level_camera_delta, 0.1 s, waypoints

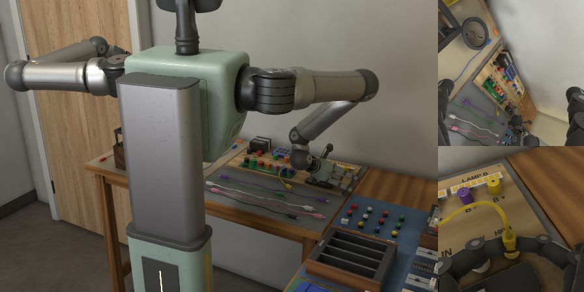R 411 816 1551, 65 56 51, 62 0 -79, 6, tips 0 -14 128, 23 88 141, 0 11 130, -23 85 143. L -219 506 1770, 71 57 42, 57 -81 14, 126, tips 0 76 145, 23 -102 130, 0 -74 147, -23 -102 130. Base. Camera 849, -1 40 92, 100 3 0

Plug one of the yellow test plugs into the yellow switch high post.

R497499497501500500502t500499500i500500500r500500500 L500500501t500500500i500499500r500499500 B500500500
